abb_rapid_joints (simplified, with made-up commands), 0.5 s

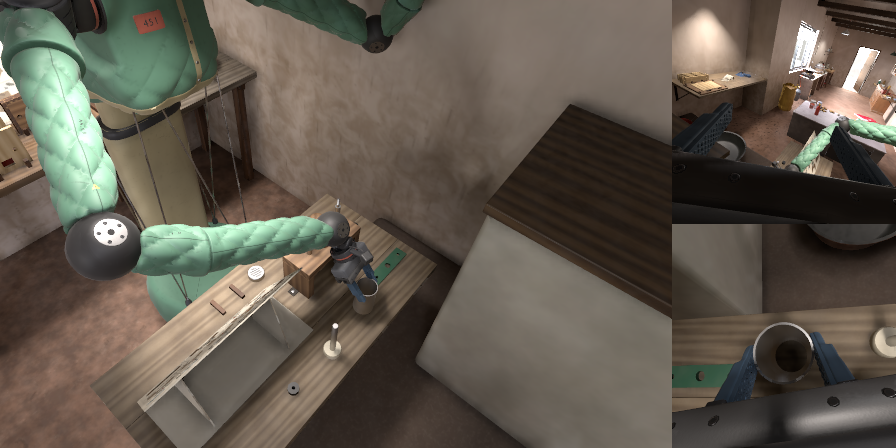R joints 70 28 -104 92 -150 57 83, 842 -25 110, 58 6 -82, 12 -99 0, 57. L joints 47 44 9 108 -70 79 -20, 703 409 855, 41 -91 -7, -91 -42 0, 110. Torso joints 880. Camera 1096 -593 1084, -35 54 -76, 79 60 6
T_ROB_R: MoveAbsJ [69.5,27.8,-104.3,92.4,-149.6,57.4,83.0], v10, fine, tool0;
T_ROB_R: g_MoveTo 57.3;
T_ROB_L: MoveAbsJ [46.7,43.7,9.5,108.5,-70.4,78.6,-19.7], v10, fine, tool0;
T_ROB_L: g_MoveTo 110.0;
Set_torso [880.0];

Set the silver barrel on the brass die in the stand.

T_ROB_R: MoveAbsJ [76.1,30.7,-102.0,104.0,-144.3,68.0,85.7], v300, fine, tool0;
T_ROB_R: g_MoveTo 47.2;
